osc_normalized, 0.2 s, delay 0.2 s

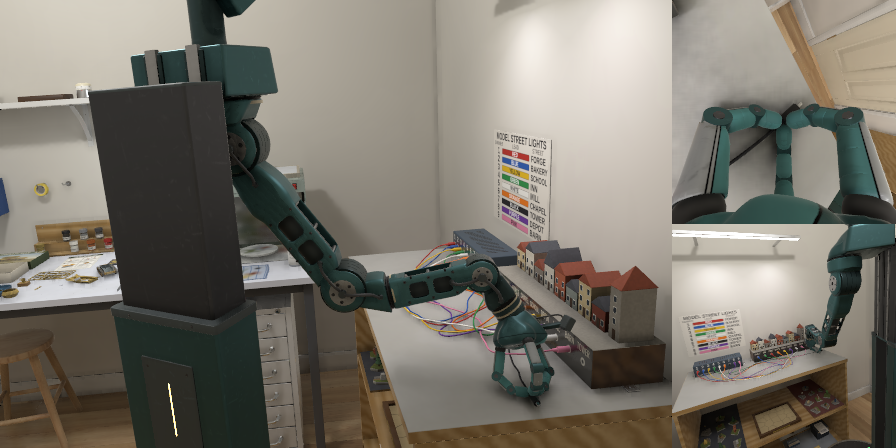R 180 -529 6, -51 -30 -81, -79 54 29, 7, tips 0 -12 137, 11 6 136, -9 5 137. Base. Camera -766 -664 572, 85 47 -24, 47 -88 -7

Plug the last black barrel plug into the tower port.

[0.000, 0.000, 0.000, 0.000, 0.000, 0.000, 1.00, 0.000, 0.007, -0.002, 0.000, 0.000, 0.000, 0.008, -0.008, 0.002, 0.000, 0.000, 0.000]
